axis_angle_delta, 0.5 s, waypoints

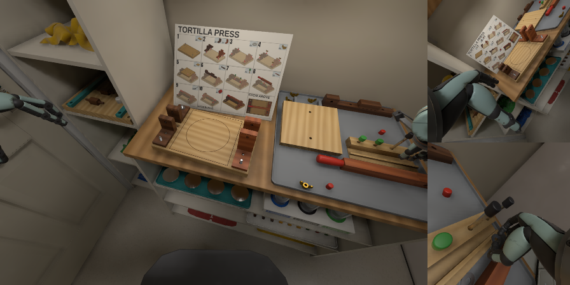R 430 -600 45, 0 0 -100, -1 -100 0, 8, tips 15 25 91, 15 54 91, 5 37 54. L 331 324 263, 0 0 -100, -87 50 0, 81, tips 13 10 103, 18 -89 104, 3 -90 105. Base. Camera 145 0 498, 61 1 -80, 1 -100 0

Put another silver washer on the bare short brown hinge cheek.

right position: 1.6 18.3 7.4; rotation: 0.01 0.00 1.00 34.4; gripper: 0.0; thumb: 0.0 0.4 -0.1; index: 0.0 -0.3 -0.1; middle: 0.0 0.0 0.0
left position: 0.0 0.1 0.0
base: 0.0 0.0 0.0
